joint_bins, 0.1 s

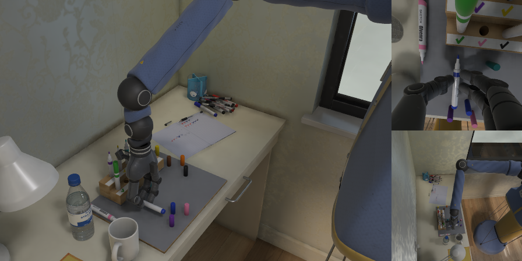R joints 86 20 -123 94 -55 -5 -107, 711 -65 55, -2 1 -100, -1 -100 -1, 9, tips 0 -16 177, 15 15 178, -15 15 178. Torso joints 864. Base. Camera 151 670 922, 39 -74 -56, -88 -48 3

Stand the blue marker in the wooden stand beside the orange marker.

128 130 130 130 129 125 134 0 128 128 128 128 128 128 128 128 128 128 128 128 128
